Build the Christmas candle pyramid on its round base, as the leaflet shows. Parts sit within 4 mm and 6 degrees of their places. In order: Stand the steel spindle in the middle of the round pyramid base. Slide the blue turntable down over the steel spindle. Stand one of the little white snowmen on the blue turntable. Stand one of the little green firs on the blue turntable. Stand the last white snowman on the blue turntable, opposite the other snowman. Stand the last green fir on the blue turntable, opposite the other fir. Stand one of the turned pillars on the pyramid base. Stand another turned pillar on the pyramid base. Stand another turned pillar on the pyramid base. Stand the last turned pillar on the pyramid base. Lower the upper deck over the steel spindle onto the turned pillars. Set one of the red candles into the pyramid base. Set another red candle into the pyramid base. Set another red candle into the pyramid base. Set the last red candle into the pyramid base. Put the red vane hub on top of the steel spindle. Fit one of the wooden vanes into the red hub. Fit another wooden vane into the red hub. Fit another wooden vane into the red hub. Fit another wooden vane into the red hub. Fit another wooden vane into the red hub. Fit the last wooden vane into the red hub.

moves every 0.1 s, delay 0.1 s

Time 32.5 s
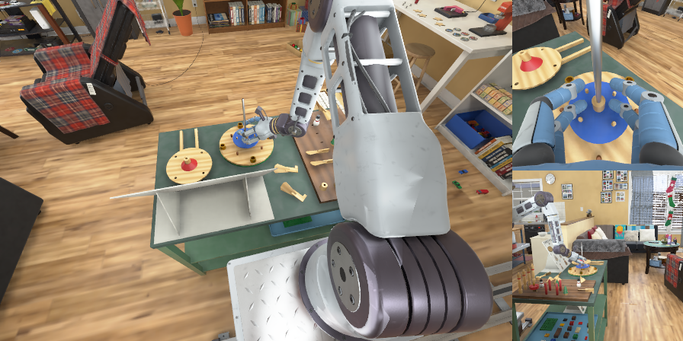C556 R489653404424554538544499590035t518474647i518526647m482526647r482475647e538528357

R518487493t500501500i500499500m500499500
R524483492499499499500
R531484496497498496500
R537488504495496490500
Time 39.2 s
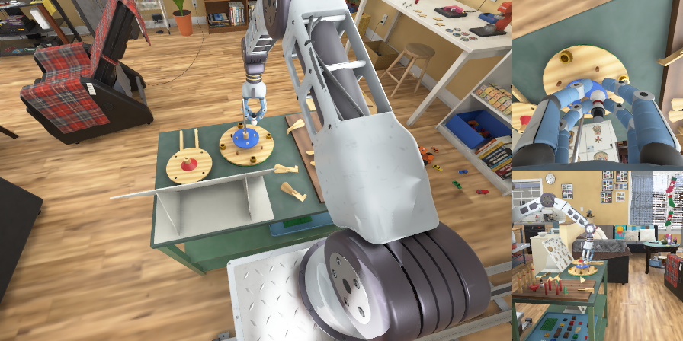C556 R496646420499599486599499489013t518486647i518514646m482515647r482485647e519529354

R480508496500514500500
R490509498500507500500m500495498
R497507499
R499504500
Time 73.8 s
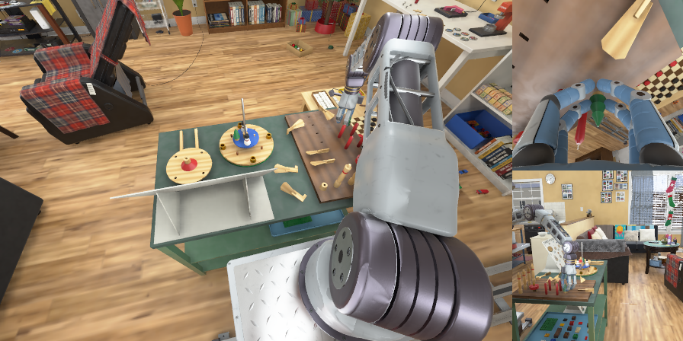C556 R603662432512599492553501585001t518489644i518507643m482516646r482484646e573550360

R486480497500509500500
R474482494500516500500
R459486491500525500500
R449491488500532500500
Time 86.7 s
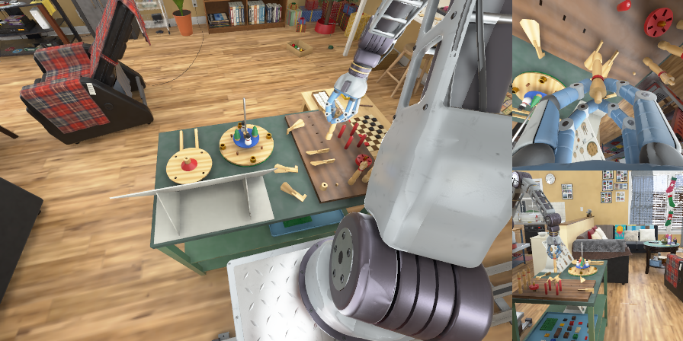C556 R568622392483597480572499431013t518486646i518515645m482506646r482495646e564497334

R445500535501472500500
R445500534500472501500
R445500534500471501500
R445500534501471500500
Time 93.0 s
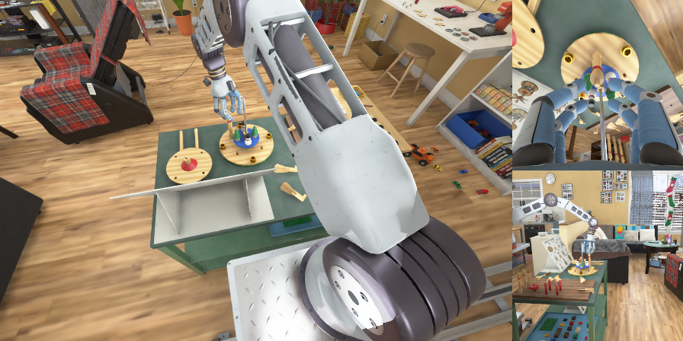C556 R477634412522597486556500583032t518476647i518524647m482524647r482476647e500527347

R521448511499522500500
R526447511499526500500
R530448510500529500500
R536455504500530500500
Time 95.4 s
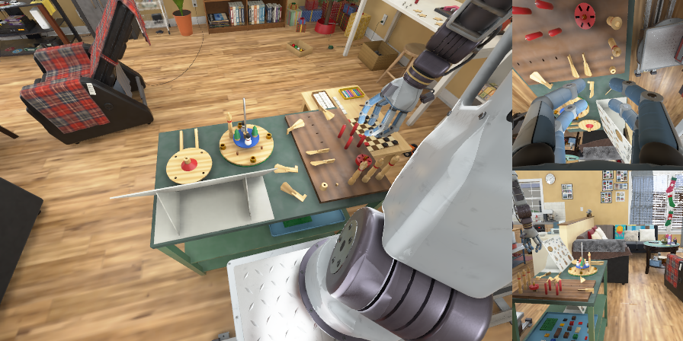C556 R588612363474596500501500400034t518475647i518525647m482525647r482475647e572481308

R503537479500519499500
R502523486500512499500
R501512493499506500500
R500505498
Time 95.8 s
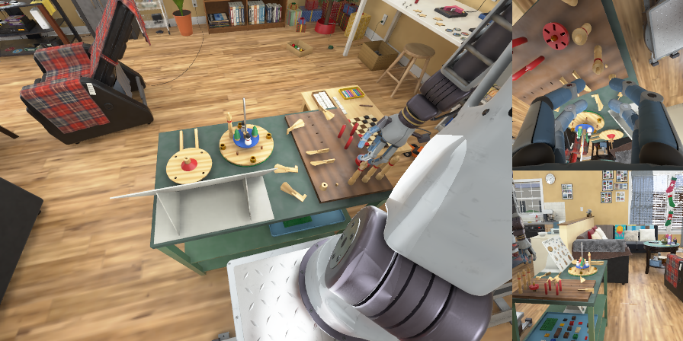C556 R590628353475597507472500404034t518475647i518525647m482525647r482475647e579485311

R500501499500501500500
hold
R500500500
hold
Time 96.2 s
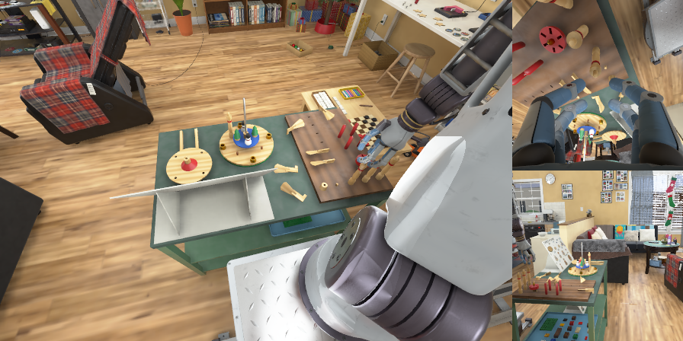C556 R590629353475597508470500405034t518475647i518525647m482525647r482475647e580485311

hold
R500503501
R500508501
R500516502
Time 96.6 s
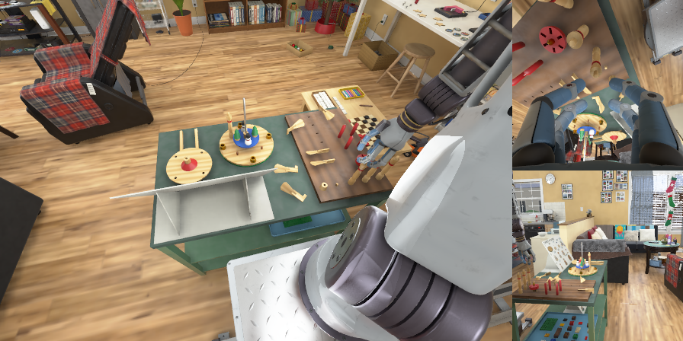C556 R590630353475597508470500405034t518475647i518525647m482525647r482475647e580486312

R500522502
R500524501
R500523500t500502500i500498500m500498500r500502500
R500517500t500505500i500495500m500495500r500505500
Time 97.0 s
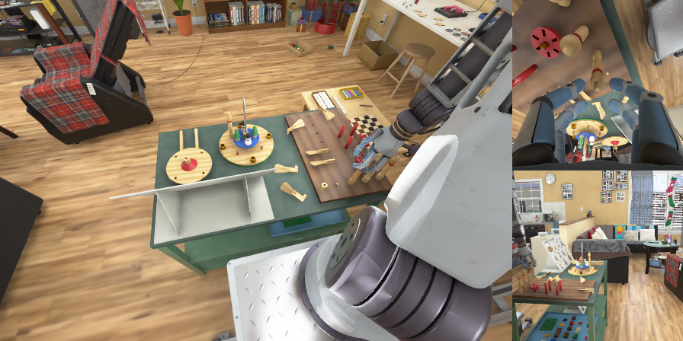C556 R590639353475597507470500405034t518475647i518525647m482525647r482475647e584491317

R500510500t500505500i500495500r500505500
Rt500503499i500495499m500495499r500505499
R500501500t500501500i500499500m500499500r500501500
Ri500499500r500501500
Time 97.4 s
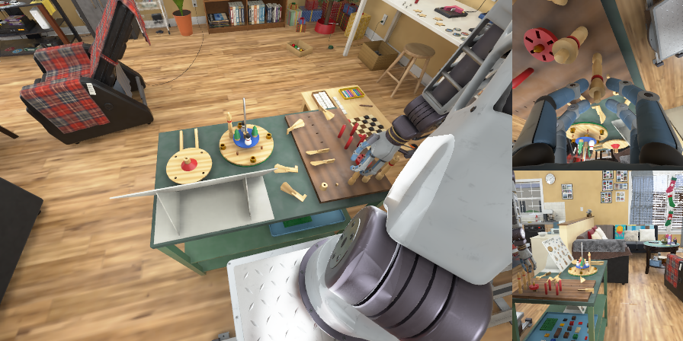C556 R590643354475597508470500405023t518480646i518519646m482519646r482480646e586495320

Rt500503500i500497500m500497500r500503500
Rt500505500i500495500m500495500r500505500
Rm500495500r500505500
Rt500504500i500496500m500495500r500505500
Rt500499500i500501500m500495500r500505500
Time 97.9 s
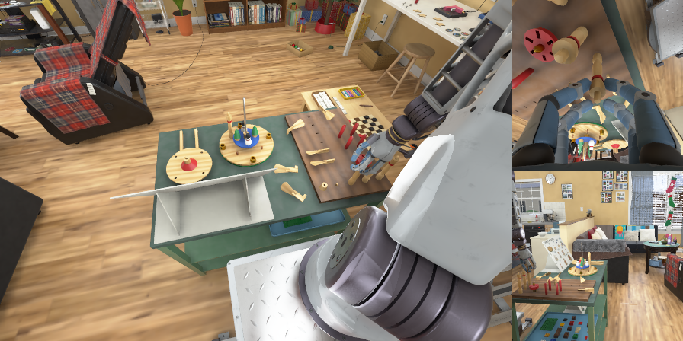C556 R590643354475597508470500405017t518484647i518517647m482516647r482484647e586495320

Rm500495500r500505500
Rm500495500r500505500
Rm500495500r500505500
Ri500499500m500495500r500505500
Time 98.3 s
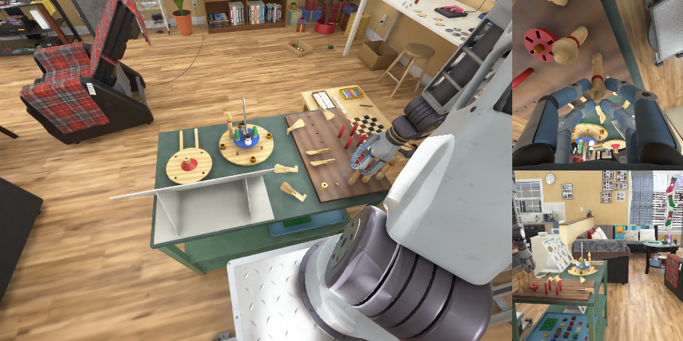C556 R590643354475597508470500405019t518483647i518518647m482510647r482490647e586495320

Rt500501500m500499500r500501500
Rt500506498i500492497m500494497r500506497
Rt500501500i500498500m500498500r500502500
Rt500501499i500498499m500497499r500503499
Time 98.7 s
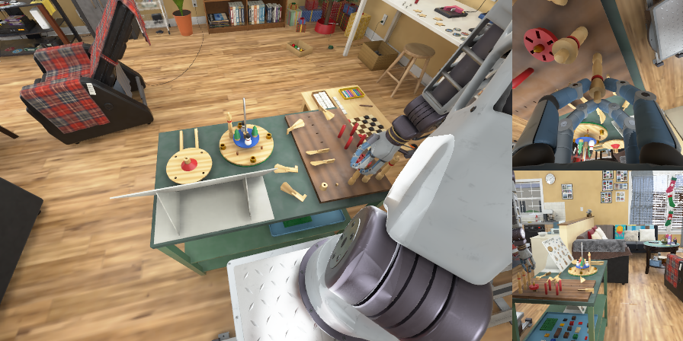C556 R590643354475597508470500405015t518484646i518516646m482507646r482493646e586495320

Rt500505498i500492497m500491496r500509496
Rt500510496i500485494m500485492r500515492
Rt500511496i500484494m500484492r500516492
Rt500511496
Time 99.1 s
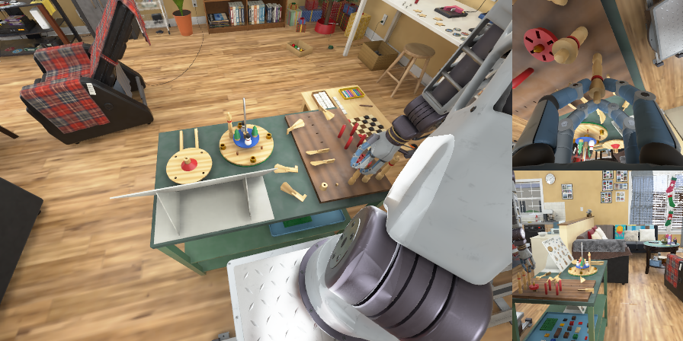C556 R590643354475597508470500405014t518485646i518515646m482506646r482494646e586495320

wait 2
R500499500
R500497500
R500493500
R500489500
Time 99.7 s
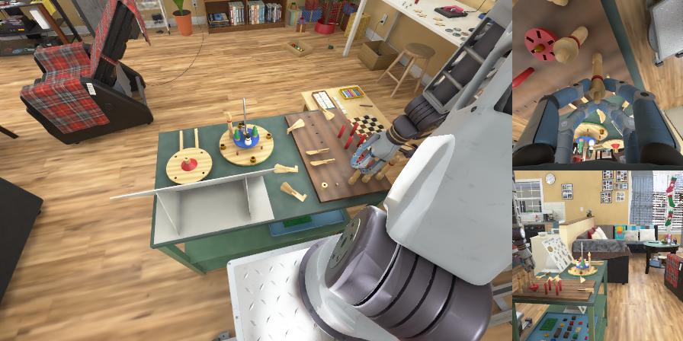C556 R590643354475597508470500405013t518485646i518515646m482505646r482495646e586494320

R499483501500499500500
R497480502500497500500
R490480508500492500500
R481483515500486500500
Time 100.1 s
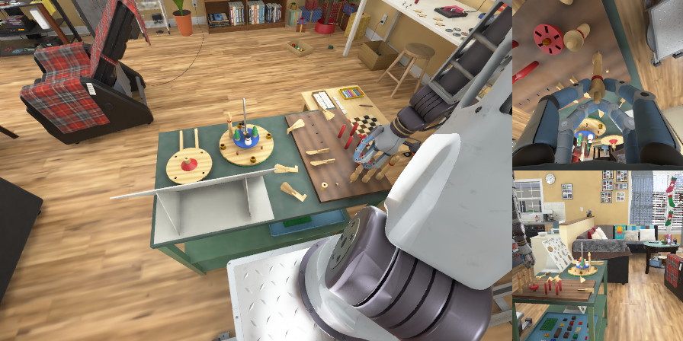C556 R589635354475597507473500404013t518485646i518515646m482505646r482495646e582490316

R469488523500477500500
R460493530500469500500
R453497535500465500500
R451498537500463500500
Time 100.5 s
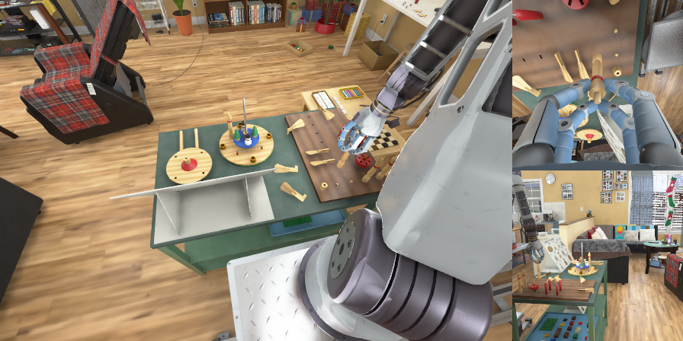C556 R574630365475597497512500401013t518485646i518515646m482505646r482495646e572488320

R450498538500462501500
R449498537500462501500
R449498537500462500500
R450498537500463500500
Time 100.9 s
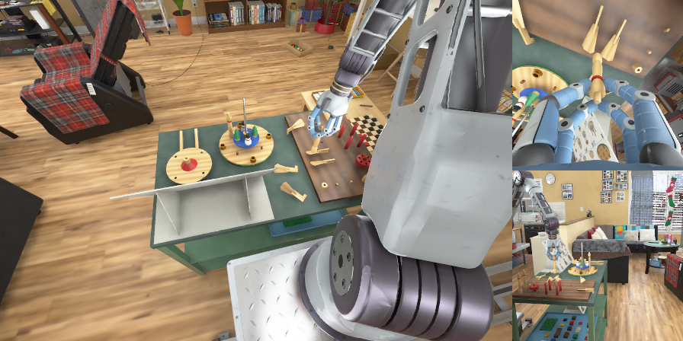C556 R552629381481597483564499423013t518485646i518515646m482505646r482495646e557494332

R450498537500463501500
R449498537500462501500
R449499537501462500500
R449499536501463500500
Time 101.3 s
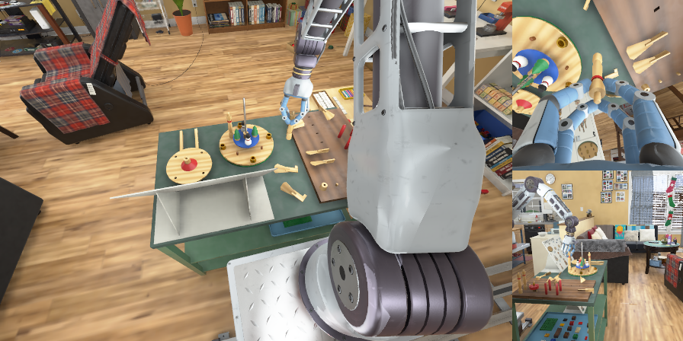C556 R531629397493596474596499471013t518485646i518515646m482505646r482495646e541503342

R450499535500463501500
R452500534500464501500
R458503530500469500500
R466506524501475500500
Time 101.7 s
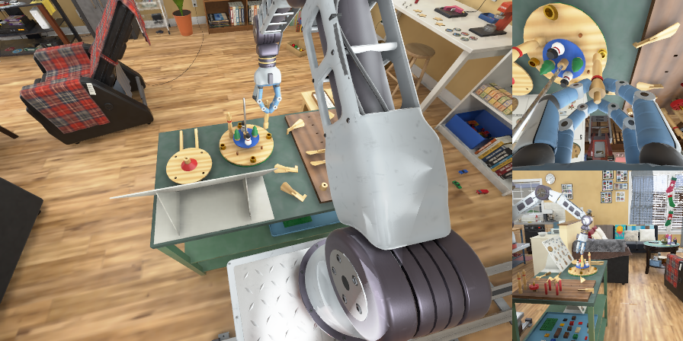C556 R512628411505596474598500520013t518485646i518515646m482505646r482495646e525516349

R479509515501484500500
R489510508500491500500
R496509504
R499505501501499501500
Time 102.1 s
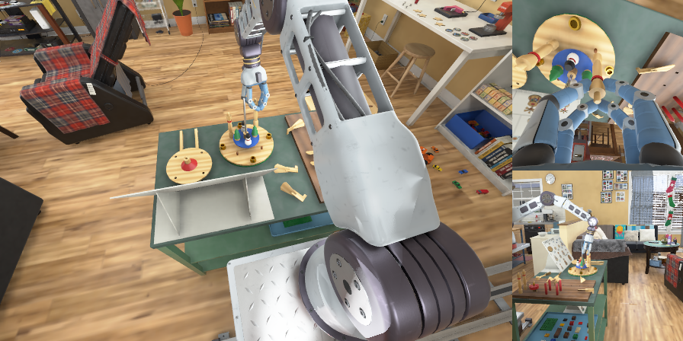C556 R502632418513596476589500546013t518485646i518515646m482505646r482495646e517526353

R500502500
hold
R500500500
hold
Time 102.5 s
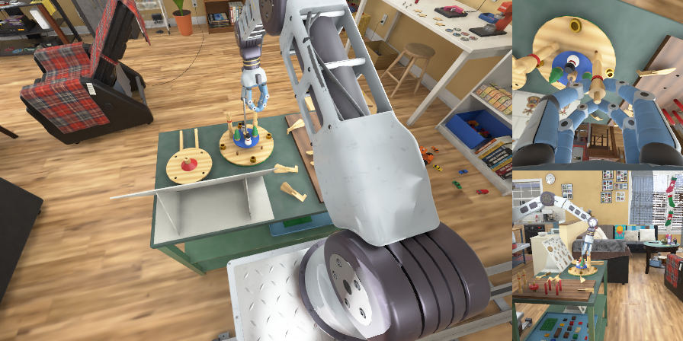C556 R501633418512597477588500547013t518485646i518515646m482505646r482495646e517527353

hold
hold
R500502500
R500505500
R499509500
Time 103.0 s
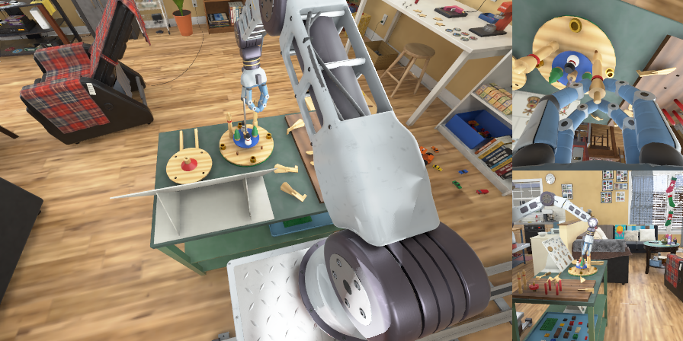C556 R501633418512597477588500547013t518485646i518515646m482505646r482495646e517527353

R499512500499500500500
R499513500
R499511500
R499507499
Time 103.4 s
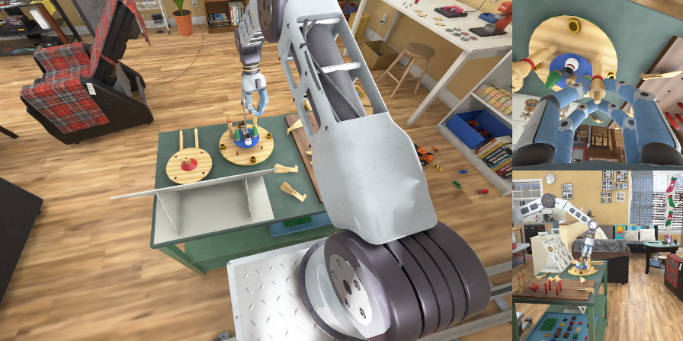C556 R501639418512596476588501547013t518485646i518515646m482505646r482495646e517530354

R500504500
R500502500
R500501500
hold
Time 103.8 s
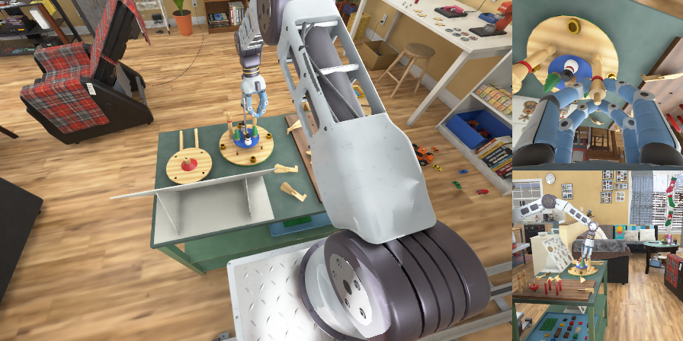C556 R501641418512596476588501547013t518486646i518514646m482505646r482495646e516532355

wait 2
R500502500
R499505500
R499507500
R500507500t500507497i500489496m500488494r500512494
